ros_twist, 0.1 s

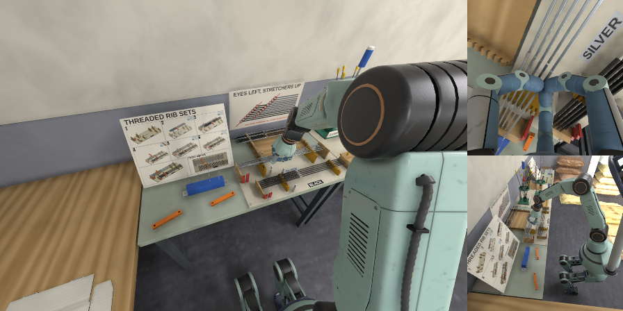R 498 -156 61, 21 4 -98, -98 1 -21, 1, tips 0 -11 131, 6 4 133, -7 4 132. Base. Head -18 45. Camera 86 185 586, 67 -22 -71, -31 -95 0

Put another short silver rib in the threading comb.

twist: {linear: {x: 0.004, y: -0.002, z: -0.020}, angular: {x: 0.16, y: -0.09, z: 0.03}}
gripper: {position: 0.000}
thumb: {thumb_x: 0.000, thumb_y: 0.000, thumb_z: 0.000}
index: {index_x: 0.000, index_y: 0.000, index_z: 0.000}
middle: {middle_x: 0.000, middle_y: 0.000, middle_z: 0.000}
cmd_vel: {linear: {x: 0.000, y: 0.000}, angular: {z: 0.00}}
head: {pan: 0.00, tilt: 0.00}
